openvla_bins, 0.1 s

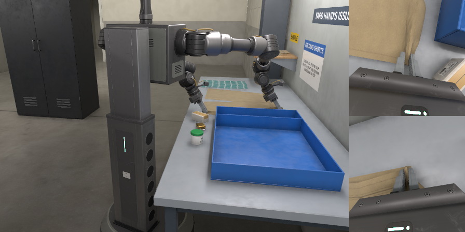R 630 -48 1679, 56 80 19, -16 33 -93, 11. L 180 -33 1637, 52 83 20, -16 33 -93, 12. Base. Camera 1359, 0 -94 -34

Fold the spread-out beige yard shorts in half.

128 127 129 128 129 127 18 127 128 129 128 128 128 17 128 128 128
